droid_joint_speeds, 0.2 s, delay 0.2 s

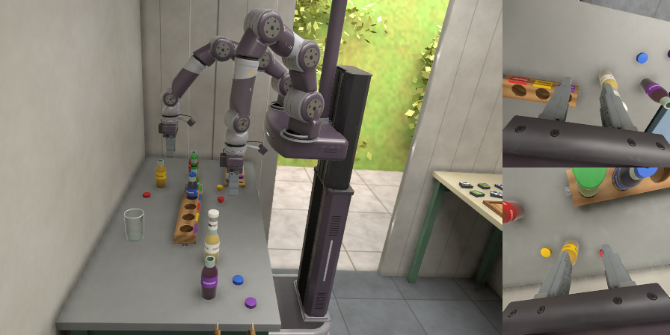R joints -13 53 15 75 0 39 13, 527 -85 194, -2 0 -100, 0 100 0, 46. L joints 27 14 37 123 0 6 -27, 280 300 224, -1 0 -100, 1 100 0, 44. Torso joints 826. Base. Camera 334 1348 744, -9 -92 -39, -99 7 8

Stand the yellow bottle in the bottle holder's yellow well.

[0.19, 0.45, -0.19, -0.51, 0.00, 0.24, -0.19, 0.51, 0.01, 0.00, 0.00, 0.00, 0.01, 0.00, -0.02, 0.54, 0.000, 0.000, 0.000, 0.00]
